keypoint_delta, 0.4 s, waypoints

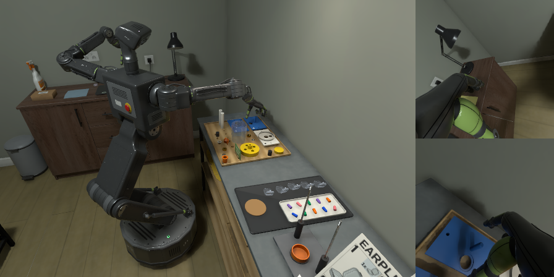R 294 740 1391, 1 100 0, 98 -1 22, 96, tips 15 -12 123, 24 101 126, 6 106 125, -10 40 66, -21 39 60. L -547 431 1642, 0 100 0, -64 0 -77, 96, tips 15 12 123, 21 -106 124, 4 -106 125, -13 -107 122, -28 -104 102. Base. Camera 815, -1 55 84, 100 3 0

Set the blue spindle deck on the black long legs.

R498535502504501500495501500t500500501i500504498m500500500r500500500l500500500 L500500500 B500500500
